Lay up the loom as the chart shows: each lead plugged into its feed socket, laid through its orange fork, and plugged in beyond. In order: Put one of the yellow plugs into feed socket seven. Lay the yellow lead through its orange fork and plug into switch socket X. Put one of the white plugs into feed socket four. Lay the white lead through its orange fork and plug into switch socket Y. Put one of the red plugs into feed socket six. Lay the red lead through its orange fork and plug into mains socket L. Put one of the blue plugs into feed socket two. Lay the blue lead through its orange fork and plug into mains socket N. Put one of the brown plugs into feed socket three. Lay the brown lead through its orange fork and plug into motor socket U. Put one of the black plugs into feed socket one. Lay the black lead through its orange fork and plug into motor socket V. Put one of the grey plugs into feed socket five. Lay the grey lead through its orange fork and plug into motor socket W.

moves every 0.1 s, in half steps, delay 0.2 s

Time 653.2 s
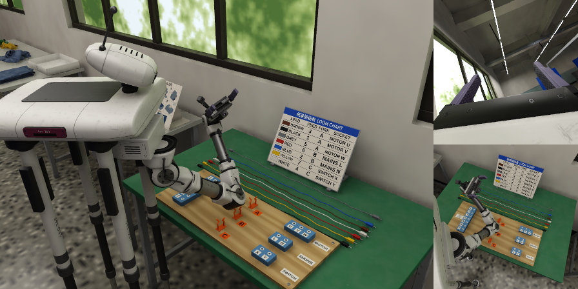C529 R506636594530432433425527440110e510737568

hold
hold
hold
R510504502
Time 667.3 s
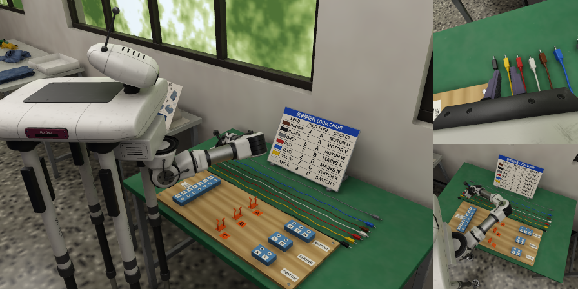C529 R481754680452571551573500569021e532675570

hold
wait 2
R494508508
R486516518
R475530529500502500500
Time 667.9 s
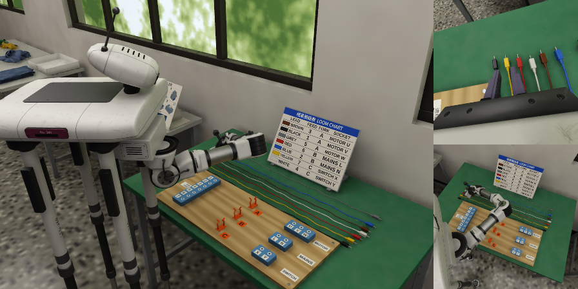C529 R481754680451571551572500569021e532676570

R468538534502502501500
R470542531
R480538522
R490530513
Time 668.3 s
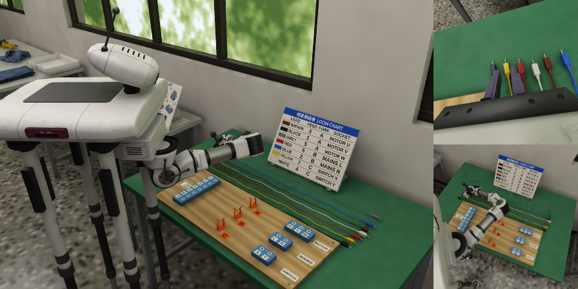C529 R476759685451571551573500569021e529679577

R495520507
R497510501
hold
hold
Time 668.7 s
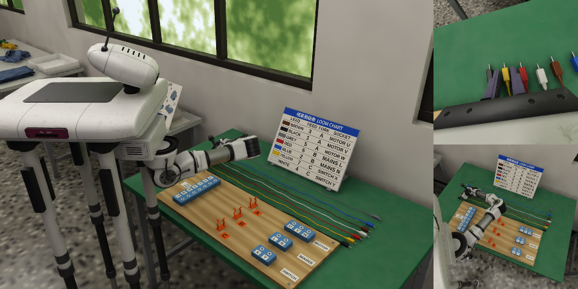C529 R474766689451571552573500569021e527684581

R500500500500500500479
R500500500
hold
hold
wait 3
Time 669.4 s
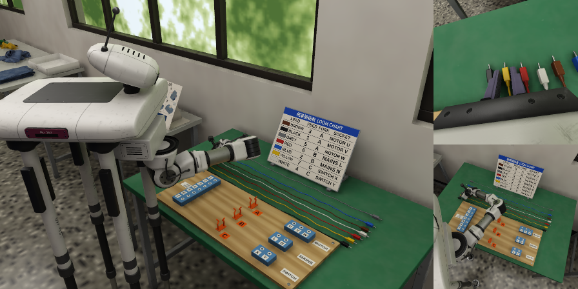C529 R473766689451570552573500569021e527684581

hold
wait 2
R500486500
R502470496496500498500
R507448488489500491500
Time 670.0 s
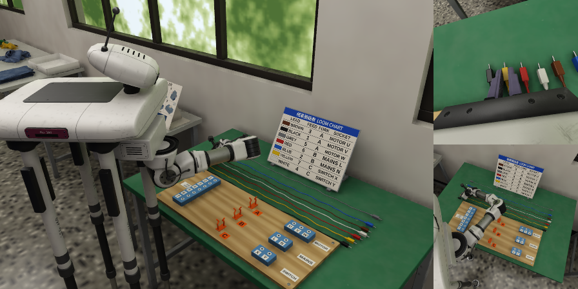C529 R473766689451570552573500569012e527684581

R510436476481500483500e482380516
R504434460475500477500e472362514
R495444444472500473500e466374510
R486454429470500472500e470400500
